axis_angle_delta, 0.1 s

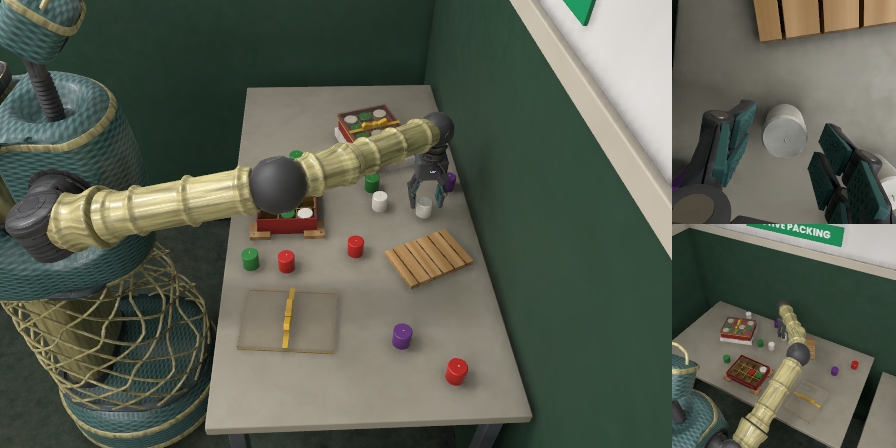R 937 88 59, 1 0 -100, -100 -6 -1, 62. Base. Camera 698 -1057 1098, -1 71 -71, 100 2 1

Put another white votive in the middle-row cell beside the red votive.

position: 0.1 0.1 -0.2
base: 0.0 0.0 0.0
